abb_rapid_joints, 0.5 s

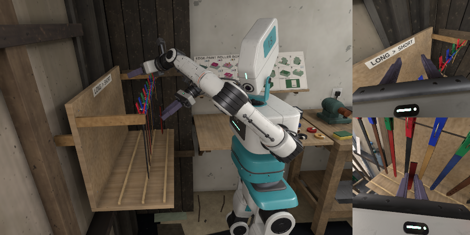R joints 97 54 -64 137 -117 82 64, 479 -121 1230, 81 29 -50, 34 -94 0, 17. L joints 134 10 -96 71 -79 40 30, 586 -145 1444, 67 -66 -33, -70 -71 0, 64. Torso joints 400. Base. Camera 483 909 1658, -6 -92 -39, -100 9 -5
T_ROB_R: MoveAbsJ [97.4,53.5,-63.7,137.0,-117.1,82.0,63.9], vmax, fine, tool0;
T_ROB_R: g_MoveTo 16.9;
T_ROB_L: MoveAbsJ [133.6,10.0,-95.6,70.6,-78.8,40.1,30.1], vmax, fine, tool0;
T_ROB_L: g_MoveTo 64.3;
Set_torso [400.4];
Set_base [0.0,0.0,0.0];

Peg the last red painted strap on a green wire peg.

T_ROB_R: MoveAbsJ [97.3,53.9,-63.6,137.1,-116.9,81.9,63.7], vmax, fine, tool0;
T_ROB_R: g_MoveTo 0.0;
T_ROB_L: MoveAbsJ [133.6,9.7,-95.6,70.4,-78.9,40.1,30.2], vmax, fine, tool0;
Set_base [0.0,0.0,-12.6];
